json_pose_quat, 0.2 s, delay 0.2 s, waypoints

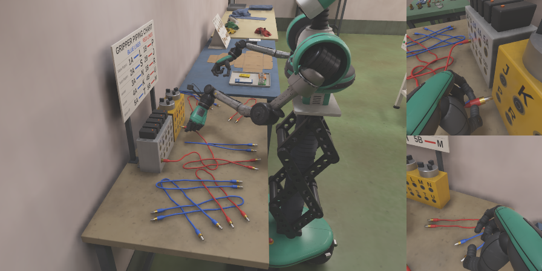R 434 -331 180, -1 50 -87, 100 3 0, 13, tips 18 27 107, 17 66 108, 6 43 74, -10 40 66, -22 39 60. L 551 77 57, 51 -3 -86, 3 -100 5, 1, tips 17 -35 106, 18 -57 108, 7 -45 62, -10 -43 55, -22 -42 50. Base. Camera 250 1328 818, 15 -84 -53, -99 -17 0
{"right": {"position": [0.434, -0.331, 0.180], "rotation": [0.185, -0.673, -0.693, -0.182], "gripper": 0.013, "thumb": [0.018, 0.027, 0.107], "index": [0.017, 0.066, 0.108], "middle": [0.006, 0.043, 0.074], "ring": [-0.010, 0.040, 0.066], "little": [-0.022, 0.039, 0.060]}, "left": {"position": [0.551, 0.077, 0.057], "rotation": [0.020, 0.965, 0.022, 0.262], "gripper": 0.001, "thumb": [0.017, -0.035, 0.106], "index": [0.018, -0.057, 0.108], "middle": [0.007, -0.045, 0.062], "ring": [-0.010, -0.043, 0.055], "little": [-0.022, -0.042, 0.050]}, "base": [0.000, 0.000, 0.000]}

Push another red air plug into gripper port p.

{"right": {"position": [0.433, -0.331, 0.180], "thumb": [0.017, 0.027, 0.106], "middle": [0.006, 0.043, 0.075], "ring": [-0.010, 0.041, 0.066]}, "left": {"position": [0.560, 0.078, 0.038], "thumb": [0.021, -0.057, 0.092], "index": [0.024, -0.036, 0.093], "ring": [-0.010, -0.044, 0.055], "little": [-0.021, -0.043, 0.050]}}
